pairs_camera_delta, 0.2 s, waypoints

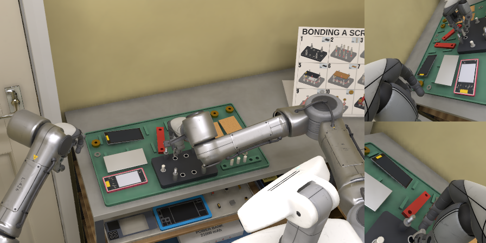R -19 82 1551, -6 68 73, -33 -70 63, 0, tips 17 39 134, 18 59 135, 7 48 68, -11 46 61. L -300 103 1387, -5 72 69, -43 61 -66, 35, tips 14 -15 126, 16 -86 127, 7 -47 80, -11 -44 71. Base. Camera 2049, 5 -72 -69

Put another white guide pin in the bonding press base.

R: position x=+0 y=+5 z=+6 rotation rx=+0.2 ry=-0.1 rz=+0.1 thumb thumb_x=+1 thumb_y=+13 thumb_z=-4 index index_x=+2 index_y=-12 index_z=-5 middle middle_x=+0 middle_y=+0 middle_z=+0 ring ring_x=+0 ring_y=-1 ring_z=+1 | L: position x=+0 y=+0 z=+0 thumb thumb_x=+0 thumb_y=+0 thumb_z=+1 index index_x=+0 index_y=+0 index_z=+0 middle middle_x=+0 middle_y=+0 middle_z=+0 ring ring_x=+0 ring_y=+0 ring_z=+0 | base forward=+0 left=+0 turn_left=+0.0
